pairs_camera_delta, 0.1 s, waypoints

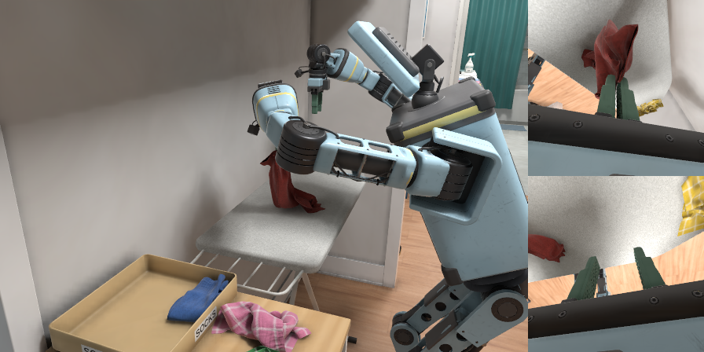R 204 -257 1651, 1 95 32, 38 -30 87, 49. L 50 -79 1329, 14 72 68, -46 -57 68, 4. Base. Camera 1466, -1 -95 -33

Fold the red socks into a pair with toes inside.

R: position x=+0 y=+0 z=+0 rotation rx=+0.2 ry=+0.1 rz=-0.1 | L: position x=-7 y=+18 z=-6 rotation rx=-0.8 ry=+1.3 rz=+1.6 grip=-2 | base forward=+0 left=+0 turn_left=+0.0
